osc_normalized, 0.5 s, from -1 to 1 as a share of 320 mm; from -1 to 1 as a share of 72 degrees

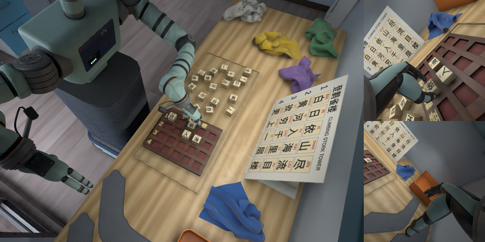R 419 -425 1084, 0 0 -100, 100 -1 0, 81, tips 13 -10 103, 18 89 104, 3 90 105. L 547 -29 812, 0 -1 -100, -100 0 0, 21, tips 12 -16 104, 12 -63 106, 5 -37 54. Base. Camera 710 -408 1580, -24 42 -87, 88 48 -1

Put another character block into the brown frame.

[0.000, 0.000, 0.000, 0.000, 0.000, 0.000, -1.00, 0.000, 0.000, 0.000, 0.000, 0.000, 0.000, 0.000, 0.000, 0.000, 0.094, 0.210, 0.070, 0.000, 0.000, 0.017, 0.41, 0.000, 0.000, 0.000, 0.000, 0.000, 0.000, 0.000, 0.002, 0.016, 0.000, 0.000, 0.000]
